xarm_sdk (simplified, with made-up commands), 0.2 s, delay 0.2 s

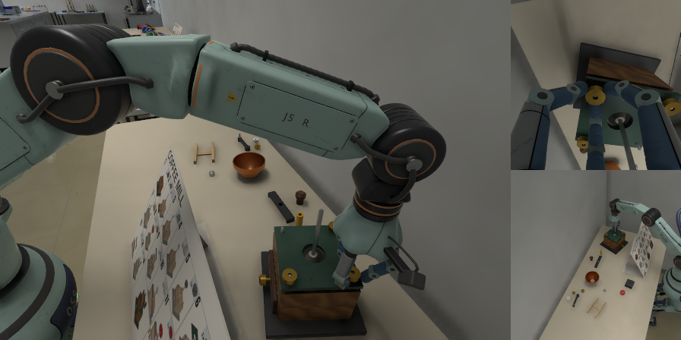R 566 -273 903, 0 0 -100, -78 63 0, 23, tips 0 -21 147, 17 11 147, -15 8 148. Base. Camera 316 -457 1303, 30 76 -57, 93 -37 -1
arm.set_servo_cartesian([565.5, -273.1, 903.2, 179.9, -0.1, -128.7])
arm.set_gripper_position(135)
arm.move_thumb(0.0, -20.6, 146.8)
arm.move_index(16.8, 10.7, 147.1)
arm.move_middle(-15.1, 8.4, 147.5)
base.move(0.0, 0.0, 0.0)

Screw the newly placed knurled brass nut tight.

arm.set_servo_cartesian([565.8, -272.5, 902.8, 179.9, -0.1, -146.5])
arm.set_gripper_position(29)
arm.move_thumb(0.0, -11.7, 142.8)
arm.move_index(5.0, 2.6, 141.0)
arm.move_middle(-5.9, 3.3, 141.6)
base.move(-0.2, -0.1, 0.0)
